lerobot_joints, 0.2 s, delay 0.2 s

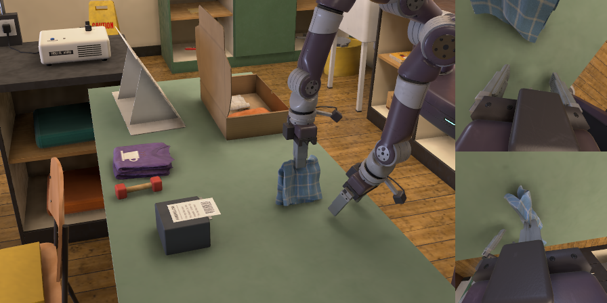R joints -11 51 5 105 -1 19 13, 449 -112 111, 0 -1 -100, 0 -100 1, 3. L joints -27 19 90 64 139 24 -172, 350 -23 24, 25 -43 -87, -87 -49 -1, 85. Torso joints 814. Base. Camera 926 1085 815, -20 -86 -47, -97 23 -1
{"right_j1.pos": -11.4, "right_j2.pos": 50.7, "right_j3.pos": 4.8, "right_j4.pos": 105.2, "right_j5.pos": -1.2, "right_j6.pos": 19.5, "right_j7.pos": 12.6, "right_grip.pos": 3, "left_j1.pos": -26.8, "left_j2.pos": 19.1, "left_j3.pos": 89.6, "left_j4.pos": 63.9, "left_j5.pos": 138.7, "left_j6.pos": 23.8, "left_j7.pos": -171.7, "left_grip.pos": 90, "t1.pos": 813.8, "forward.pos": 0.0, "left.pos": 0.0, "turn_left.pos": 0.0}

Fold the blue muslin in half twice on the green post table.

{"right_j1.pos": -11.0, "right_j2.pos": 50.8, "right_j3.pos": 5.0, "right_j4.pos": 105.3, "right_j5.pos": -1.3, "right_j6.pos": 19.1, "right_j7.pos": 12.4, "right_grip.pos": 6, "left_j1.pos": -26.8, "left_j2.pos": 19.1, "left_j3.pos": 89.6, "left_j4.pos": 63.9, "left_j5.pos": 138.7, "left_j6.pos": 23.7, "left_j7.pos": -171.7, "left_grip.pos": 90, "t1.pos": 813.8, "forward.pos": -0.2, "left.pos": 0.0, "turn_left.pos": 0.0}
